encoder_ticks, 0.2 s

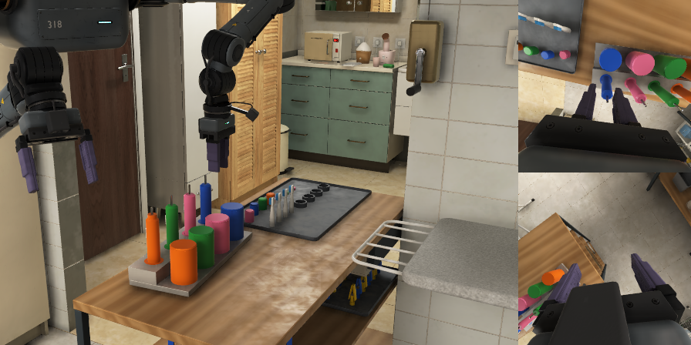R joints 7 10 -3 120 17 -101 -3, 507 -302 294, 44 -10 -89, -15 -99 3, 94. L joints 91 38 -119 118 -64 -12 6, 371 181 197, 0 0 -100, 34 -94 0, 32. Torso joints 758. Camera 1459 -793 619, -67 69 -29, 72 70 1
2124,2165,2012,3415,2236,898,2017,94,3079,2481,698,3387,1319,1907,2120,32,758

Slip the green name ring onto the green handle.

2124,2166,2011,3415,2236,898,2019,94,3070,2578,668,3412,1344,1874,2037,32,758
